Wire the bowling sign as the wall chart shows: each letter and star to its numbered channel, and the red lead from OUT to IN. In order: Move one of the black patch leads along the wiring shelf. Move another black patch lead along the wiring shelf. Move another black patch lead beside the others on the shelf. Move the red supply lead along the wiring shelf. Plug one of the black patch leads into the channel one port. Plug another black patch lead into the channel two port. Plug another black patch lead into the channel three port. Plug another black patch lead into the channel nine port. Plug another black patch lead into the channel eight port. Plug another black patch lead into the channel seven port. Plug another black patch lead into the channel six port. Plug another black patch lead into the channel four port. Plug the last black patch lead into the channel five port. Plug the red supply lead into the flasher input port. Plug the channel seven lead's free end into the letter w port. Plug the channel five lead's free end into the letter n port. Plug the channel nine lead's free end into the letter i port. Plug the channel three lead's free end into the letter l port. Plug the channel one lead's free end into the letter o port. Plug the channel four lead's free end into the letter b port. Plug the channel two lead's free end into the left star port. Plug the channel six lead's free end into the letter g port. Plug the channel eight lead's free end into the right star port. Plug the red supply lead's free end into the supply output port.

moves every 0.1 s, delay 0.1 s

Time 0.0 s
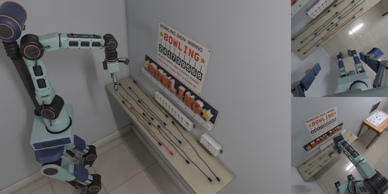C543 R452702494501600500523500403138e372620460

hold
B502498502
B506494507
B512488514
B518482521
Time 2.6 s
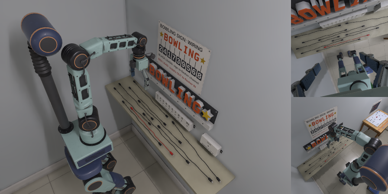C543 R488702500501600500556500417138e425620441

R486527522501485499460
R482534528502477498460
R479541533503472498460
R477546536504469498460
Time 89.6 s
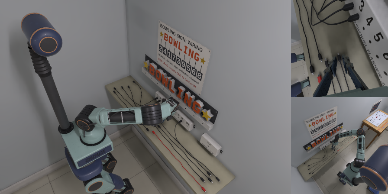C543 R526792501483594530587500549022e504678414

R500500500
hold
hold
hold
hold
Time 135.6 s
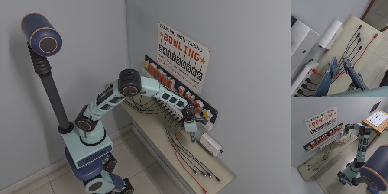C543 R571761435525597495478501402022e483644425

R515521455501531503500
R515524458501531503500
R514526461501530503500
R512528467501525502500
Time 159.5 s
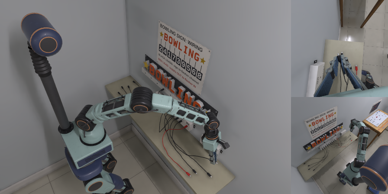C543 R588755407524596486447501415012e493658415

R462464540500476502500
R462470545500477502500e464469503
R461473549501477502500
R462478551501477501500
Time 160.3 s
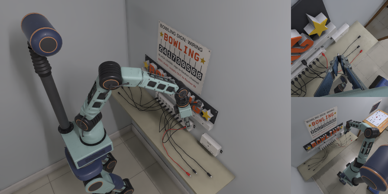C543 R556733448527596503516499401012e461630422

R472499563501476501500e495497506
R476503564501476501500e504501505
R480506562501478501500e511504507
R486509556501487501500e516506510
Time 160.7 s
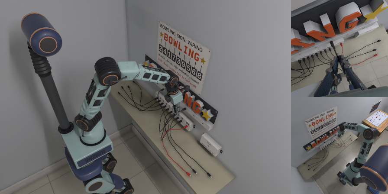C543 R544733475523597512549499413012e459628426

R492511547501495500500e517507513
R499511533e516508512
R504509522e515508508
R504505511
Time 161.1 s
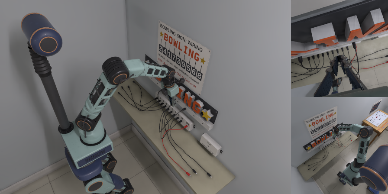C543 R541738495522597514557500418012e468632432

hold
hold
hold
R504501502
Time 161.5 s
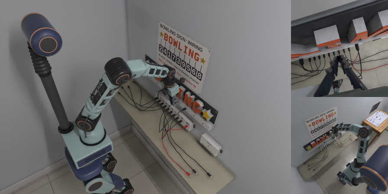C543 R542739495522596515556500417012e468633432

R507501505
R508501505
R507500505
R506500504
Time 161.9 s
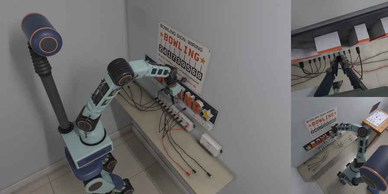C543 R545739497522596515556500417012e471634433

R507500504
R508499505
R510500506
R509500506
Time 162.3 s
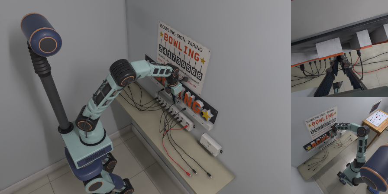C543 R546739498521597514556500417012e473636434

hold
hold
hold
R503500502501500499515
R501500501501500499509
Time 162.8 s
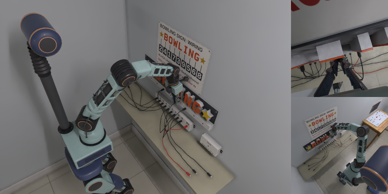C543 R547739499521597514556500417012e474636434

R500500500
R499498501
R497490499
R492480499500499499500
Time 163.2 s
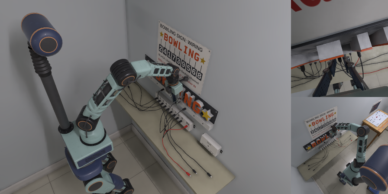C543 R547738499521597515556500417027e473636434

R480476507500495500500
R467478520499490500500
R458486531499486501500
R453492539499482501500e490495506
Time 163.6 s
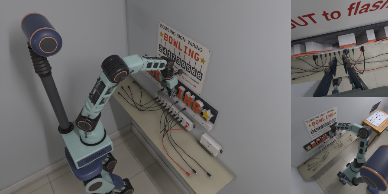C543 R536729504521597516565499424021e465631434

R451498543499480501500
R453503544499481501500
R454508545499481502500
R455512545499480502500
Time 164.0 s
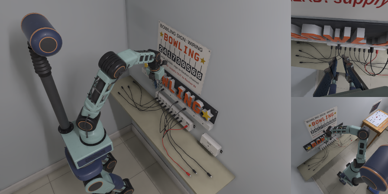C543 R515728523514597519584498445022e462629439

R456516545499480501500e518511520
R457519545500480501500
R458523546500480501500
R460525545499481500500
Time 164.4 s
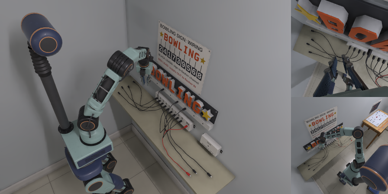C543 R494737545506598521597499477022e471636452

R461527544499481500500
R462528543500481501500
R463530542500480500500e514530540
R464532542500480500500
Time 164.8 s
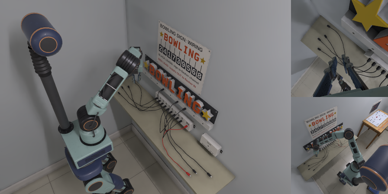C543 R479748562500598519600500502022e476644466

R463535542500480500500
R465536540500480500500
R466537538500480499500
R468539537500482499500
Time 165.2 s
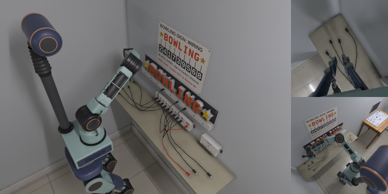C543 R463764580494598516594500533022e478660486

R473536531501490500500
R478532525501496500500e490529526
R486526516e493522517
R493521509
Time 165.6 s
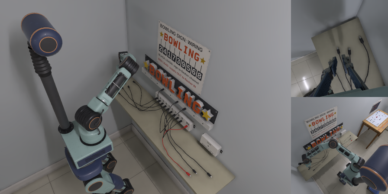C543 R451780593492599514589500546021e473678504

R499511504
hold
hold
R500500500
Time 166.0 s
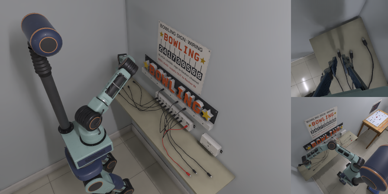C543 R450783594493599515589499546021e472679505

R500501500
R500506501500497500500
R500511502500493500500
R499515503
R498516503
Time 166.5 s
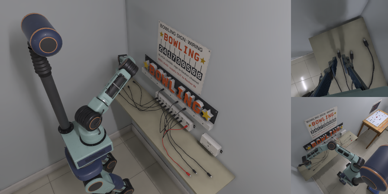C543 R451785595492599515587499550021e473682506

R498514503
R499511503
R499506502
hold
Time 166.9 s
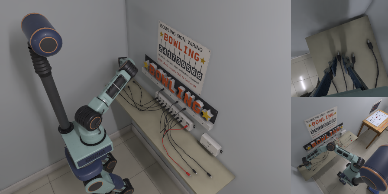C543 R450791596492599515586500551021e472686508

R500501501
hold
R500501501501499500490
R500501500501499500490
R500500500500500500490
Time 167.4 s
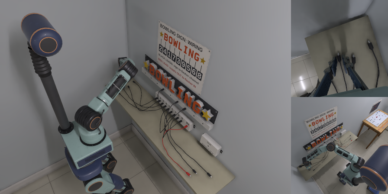C543 R450792596492598515586499552018e472686508

R501500501500500500487
R500500501500500500500
hold
hold
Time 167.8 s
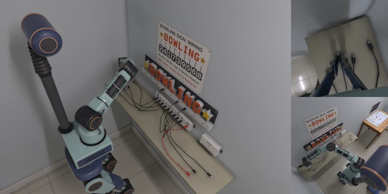C543 R450792597492598515586499552012e472686508

hold
hold
R500488499
R500475498500502500500
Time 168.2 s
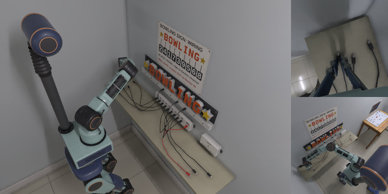C543 R450790597492598515586499551011e472685507

R502461493500508500500
R504454486500515500500e502463481
R510448476499520500500
R515446468499523501500
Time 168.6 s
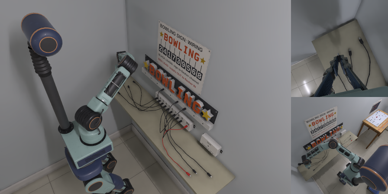C543 R451773592495598517593498537011e472674502

R519449462499524501500
R524454457499524501500
R529460454499523501500
R532465452499523501500e494464453
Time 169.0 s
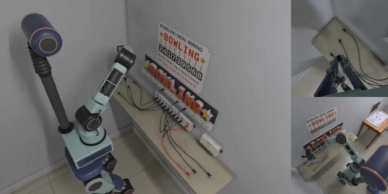C543 R460752575501598519600499502011e471651484

R535470452498522500500e491469455
R538473450498522500500e487472456
R540478450499522501500
R543482450499521501500
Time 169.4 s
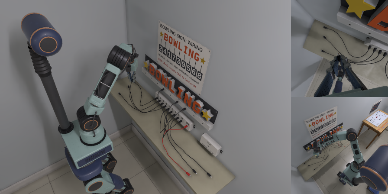C543 R476739553506598518595499469011e466636463

R546486450499522500500
R547490452499522500500
R548494454499521500500
R551497456499522500500e499498484
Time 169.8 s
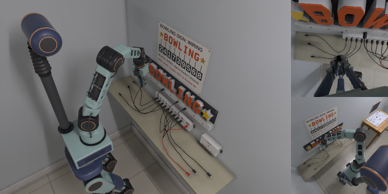C543 R495734532511598515580500440011e458629449

R554501459499522500500
R554505463499520500500
R550508471500513500500
R543510480500505499500
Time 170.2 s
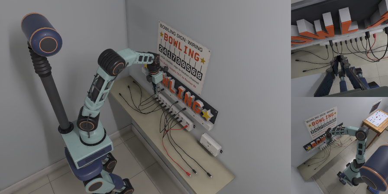C543 R519735515514599510558500418011e461629443

R533510491
R523509499
R511506501
hold
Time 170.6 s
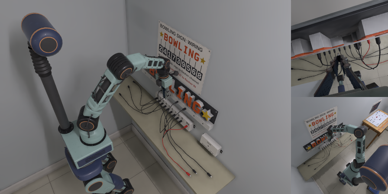C543 R532739511514598510556500417011e470634443

hold
R500499500
R501500501
R503499503500499500500
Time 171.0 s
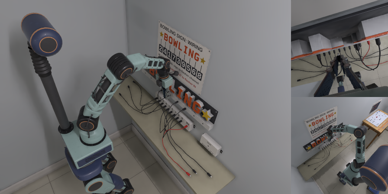C543 R532739511515598510556500417011e470634443

R505499504500498500500
R507499505
R507500505
R507500504
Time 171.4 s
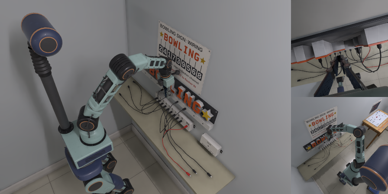C543 R534738513515598510558500418011e472636444

R506500504
R508499506
R509499507
R508499506
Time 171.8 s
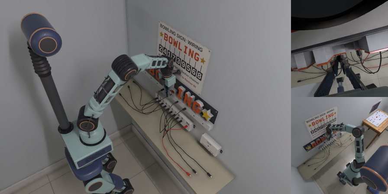C543 R536738514514599509558500418011e474637445

hold
hold
R505499504
R504499503501499499514
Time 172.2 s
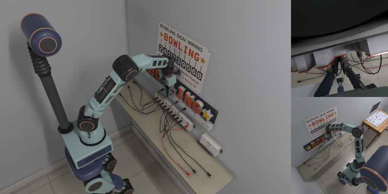C543 R537739515514599509558500418011e475638446

R502500501501499498511e500499496
R500500501
hold
R499494499
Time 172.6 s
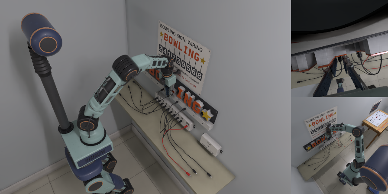C543 R537738515515598510558499419022e475637445

R496484497
R486477504501500500500
R473477518502501498500
R463484533502501496500
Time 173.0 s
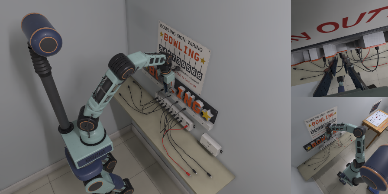C543 R531730517516598511558500418022e468633444

R456492544503500495500
R455501548504500495500
R456509550504500495500e492500522
R459517551504500495500
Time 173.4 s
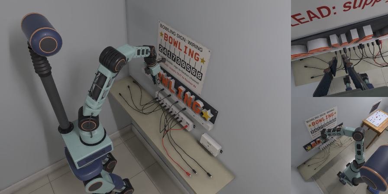C543 R514729535523596516558499418022e461630450

R463523551505500495500
R464528550505500494500
R467532549505500494500
R471535548505500494500
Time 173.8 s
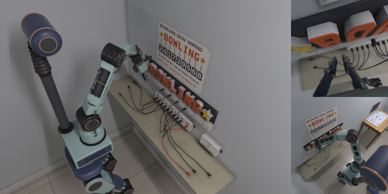C543 R497740557532592521557499418022e460633464

R474538548505500493500e495523547
R474541548505500493500e492528549
R476542548506500494500e487531550
R478541548506500494500e484534549
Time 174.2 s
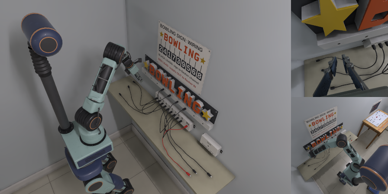C543 R486757578540588527557500418022e457643485

R479542548505500493500e482540549
R482541544504500494500
R488536537503500497500
R494529528502500498500
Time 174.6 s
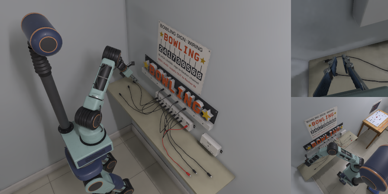C543 R476776600547582532556500417022e449664509

R500524520
R503515511
R503506504
hold
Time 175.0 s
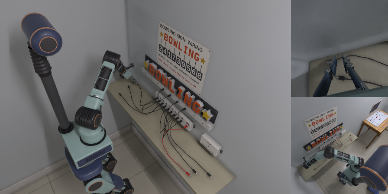C543 R476783606548581533556500417022e448673514

hold
hold
hold
hold
R501500500
